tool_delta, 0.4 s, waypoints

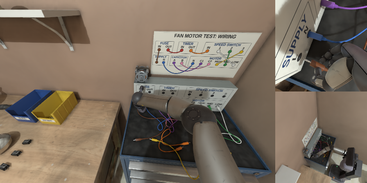R 1 531 512, -45 62 64, 72 68 -15, 2, tips 14 28 90, 15 47 93, 5 38 52, -9 36 47. Base. Head 6 38. Camera 1529, 0 61 79, 100 0 0

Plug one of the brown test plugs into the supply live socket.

R509498506500501500498t502507497i501492496r500500500 E500500
